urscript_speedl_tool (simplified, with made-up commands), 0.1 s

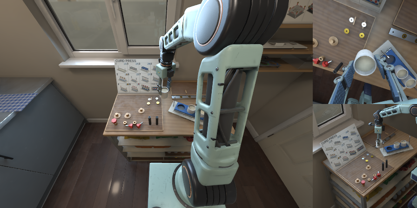R 52 463 524, 0 100 1, 81 0 58, 57. Base. Camera 1561, 0 76 65, 100 0 0

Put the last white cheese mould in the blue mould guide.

speedl(in_tool([-0.140, 0.177, -0.082, 0.00, 0.00, 0.00]), a=5)
rq_move(165)
set_base([0.000, 0.000, 0.00])
